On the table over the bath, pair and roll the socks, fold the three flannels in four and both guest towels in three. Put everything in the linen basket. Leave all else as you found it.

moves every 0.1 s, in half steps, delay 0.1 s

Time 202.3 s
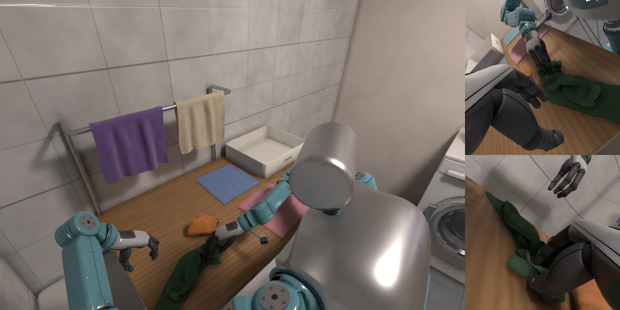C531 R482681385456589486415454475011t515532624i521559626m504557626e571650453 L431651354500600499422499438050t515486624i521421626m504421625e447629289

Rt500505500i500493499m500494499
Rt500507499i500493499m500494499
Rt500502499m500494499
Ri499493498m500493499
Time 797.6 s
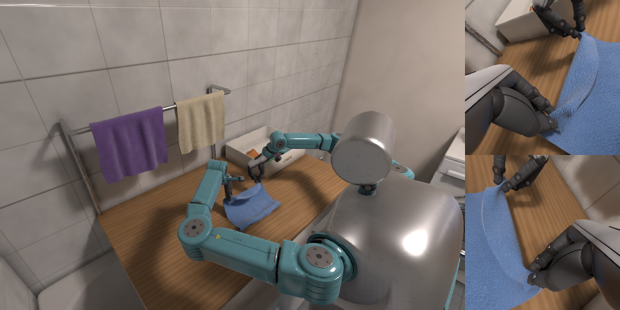C531 R527665471508599487402510518001t514534626i521550626m504551626e619621477 L494665442512599490499491400003t515467626i521448626m504449627e475623352

hold
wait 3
R496500504 L496502504
R491502508501500501500 L491502508501500501500
R487504512503498503500 L488504513503500503500
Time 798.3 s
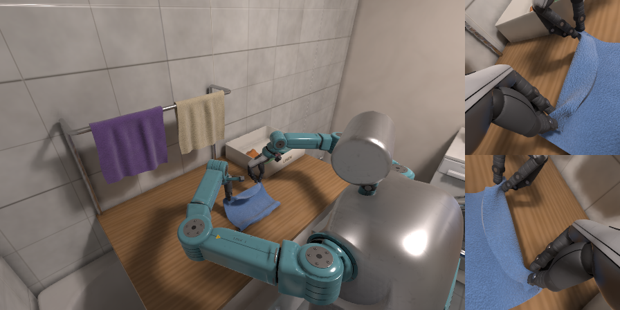C531 R526665472508599488402510518001t514534626i521550626m504551626e618621477 L494665443511599491499491400003t515467626i521448626m504449627e475623353

R485504516503500503500 L485504516503500503500
R483504517504500504500 L483504517503500503500
R482506519505500503500 L481504517504500504500
R482506516505500503500 L481504517505500503500
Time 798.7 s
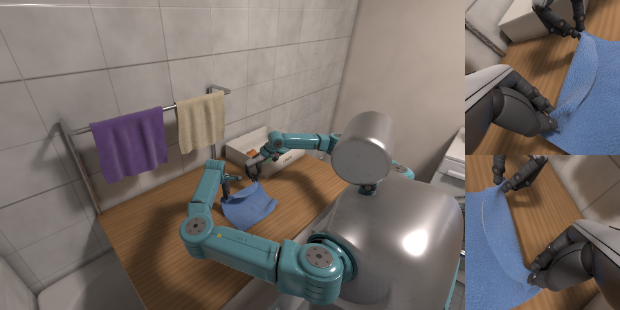C531 R523666475505599490402507518001t514534626i521550626m504551626e616622476 L490666446509599493499493400003t515467626i521448626m504449627e476624355

R483504517 L483504517505500503500
R488502513503500503500 L488504513
R491502508 L492502509
L496500504501500501500
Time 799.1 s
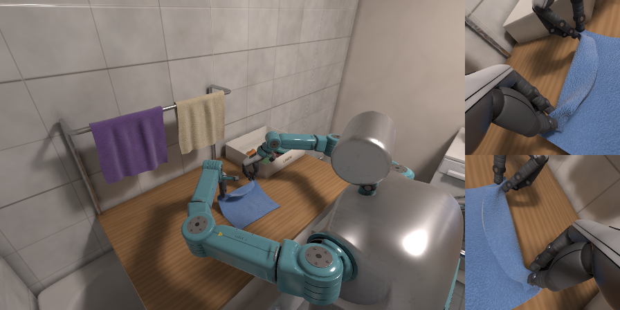C531 R520667479504600493402505518001t514534626i521550626m504551626e614623476 L487667450507600495499495400003t515467626i521448626m504449627e477624356

R499500501i499492497
hold
hold
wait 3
R503496495 L502496496
